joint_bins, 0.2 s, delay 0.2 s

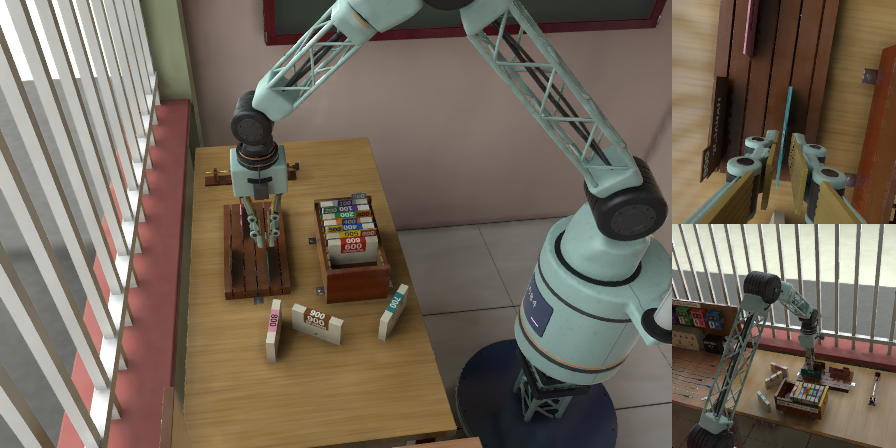R joints 12 39 99 0 42 78, 801 -164 130, -1 0 -100, -100 0 1, 14. Torso joints 91. Base. Camera 798 876 1156, -12 -71 -69, -99 14 2

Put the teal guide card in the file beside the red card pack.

128 130 128 128 127 128 20 128 128 128 128
